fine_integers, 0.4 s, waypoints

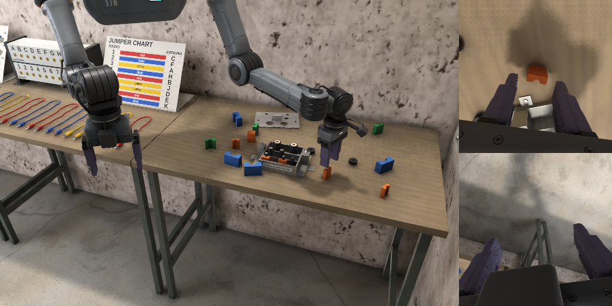R 565 -80 259, 0 0 -100, 0 -100 0, 94. L 402 548 75, 0 0 -100, 55 -83 0, 45. Base. Camera 1351 55 775, -83 14 -55, 19 98 -3
56465,-8020,25932,-31414,1,1,9400,40242,54835,7532,-30052,-9014,22,4499,0,0,0

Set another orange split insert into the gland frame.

56470,-8049,25937,-31417,1,0,9400,40297,54548,4622,-30091,-8883,21,4499,-9,1,-2
